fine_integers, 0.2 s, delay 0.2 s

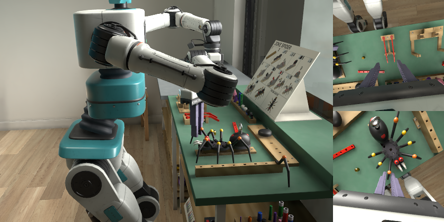R 315 -60 57, 0 0 -100, -67 -75 0, 16. L 410 192 136, 0 0 -100, -2 100 0, 64. Base. Camera 161 -1146 497, 4 95 -31, 100 -5 -2
31452,-6049,5741,29344,-11179,43,1632,40956,19197,13634,300,-31413,-35,6370,0,0,0

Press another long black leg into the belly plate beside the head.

31442,-6073,9980,29347,-11160,56,1632,40955,19199,13636,300,-31414,-34,6370,-6,-8,-2
